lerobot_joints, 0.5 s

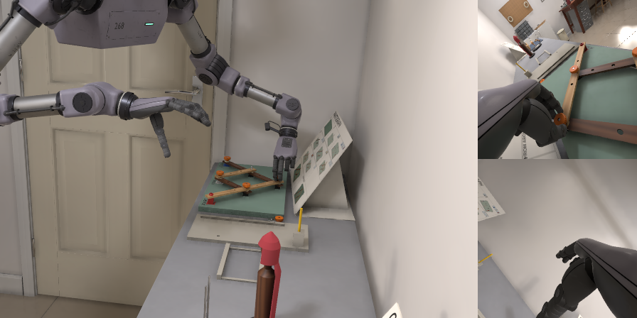R joints -35 30 140 -161 20 168, 351 -149 346, 70 8 -71, 60 48 64, 96, tips 15 -12 123, 26 105 124, 5 106 125, -16 106 122, -40 102 103. L joints -4 42 74 82 -74 -96, 329 473 63, 1 1 -100, -28 96 1, 18, tips 15 -31 124, 22 -64 125, 5 -63 124, -12 -43 56, -28 -40 51. Torso joints 579. Base. Camera 1007 -1144 690, -44 84 -31, 88 48 6
{"right_j1.pos": -35.5, "right_j2.pos": 29.6, "right_j3.pos": 140.4, "right_j4.pos": -161.4, "right_j5.pos": 20.4, "right_j6.pos": 168.2, "right_grip.pos": 100, "right_thumb_x.pos": 15.0, "right_thumb_y.pos": -12.1, "right_thumb_z.pos": 123.1, "right_index_x.pos": 25.9, "right_index_y.pos": 105.5, "right_index_z.pos": 124.4, "right_middle_x.pos": 5.0, "right_middle_y.pos": 106.4, "right_middle_z.pos": 125.3, "right_ring_x.pos": -16.1, "right_ring_y.pos": 106.2, "right_ring_z.pos": 121.7, "right_little_x.pos": -39.7, "right_little_y.pos": 102.0, "right_little_z.pos": 103.2, "left_j1.pos": -4.2, "left_j2.pos": 41.7, "left_j3.pos": 73.9, "left_j4.pos": 81.8, "left_j5.pos": -73.6, "left_j6.pos": -95.8, "left_grip.pos": 19, "left_thumb_x.pos": 15.2, "left_thumb_y.pos": -30.8, "left_thumb_z.pos": 123.5, "left_index_x.pos": 22.0, "left_index_y.pos": -64.5, "left_index_z.pos": 125.1, "left_middle_x.pos": 5.0, "left_middle_y.pos": -63.5, "left_middle_z.pos": 124.5, "left_ring_x.pos": -11.8, "left_ring_y.pos": -42.7, "left_ring_z.pos": 55.5, "left_little_x.pos": -27.7, "left_little_y.pos": -39.9, "left_little_z.pos": 50.7, "t1.pos": 578.7, "forward.pos": 0.0, "left.pos": 0.0, "turn_left.pos": 0.0}

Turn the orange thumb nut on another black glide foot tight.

{"right_j1.pos": -35.5, "right_j2.pos": 29.7, "right_j3.pos": 140.4, "right_j4.pos": -161.2, "right_j5.pos": 20.4, "right_j6.pos": 168.3, "right_grip.pos": 100, "right_thumb_x.pos": 15.0, "right_thumb_y.pos": -12.0, "right_thumb_z.pos": 123.1, "right_index_x.pos": 25.9, "right_index_y.pos": 105.4, "right_index_z.pos": 124.4, "right_middle_x.pos": 5.0, "right_middle_y.pos": 106.3, "right_middle_z.pos": 125.3, "right_ring_x.pos": -16.1, "right_ring_y.pos": 106.2, "right_ring_z.pos": 121.8, "right_little_x.pos": -39.7, "right_little_y.pos": 102.0, "right_little_z.pos": 103.2, "left_j1.pos": 17.5, "left_j2.pos": 28.5, "left_j3.pos": 53.7, "left_j4.pos": 47.2, "left_j5.pos": -107.4, "left_j6.pos": -148.0, "left_grip.pos": 4, "left_thumb_x.pos": 16.3, "left_thumb_y.pos": -46.8, "left_thumb_z.pos": 118.5, "left_index_x.pos": 21.0, "left_index_y.pos": -54.9, "left_index_z.pos": 122.3, "left_middle_x.pos": 5.0, "left_middle_y.pos": -57.0, "left_middle_z.pos": 122.0, "left_ring_x.pos": -11.6, "left_ring_y.pos": -42.5, "left_ring_z.pos": 55.6, "left_little_x.pos": -27.5, "left_little_y.pos": -39.8, "left_little_z.pos": 51.0, "t1.pos": 578.7, "forward.pos": -0.1, "left.pos": -0.2, "turn_left.pos": 0.0}
